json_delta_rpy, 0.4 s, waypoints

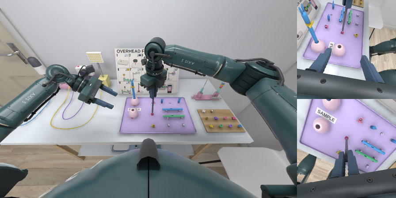R 456 -22 162, 0 0 -100, 68 -73 0, 7. L 429 167 158, 1 -76 -65, -100 0 -1, 70. Base. Head 0 46. Camera 110 0 491, 70 0 -72, 0 -100 0

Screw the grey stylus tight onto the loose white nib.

{"right": {"position": {"x": 0.0, "y": -1.1, "z": 0.0}, "rotation": {"roll": 0.4, "pitch": 0.3, "yaw": -48.6}, "grip": 0.00}, "left": {"position": {"x": -0.3, "y": -0.3, "z": 0.3}, "rotation": {"roll": -0.4, "pitch": 0.0, "yaw": -0.2}}, "base": {"forward": 0.2, "left": 0.4, "turn_left": 0.0}, "head": {"pan": 0.2, "tilt": -0.7}}
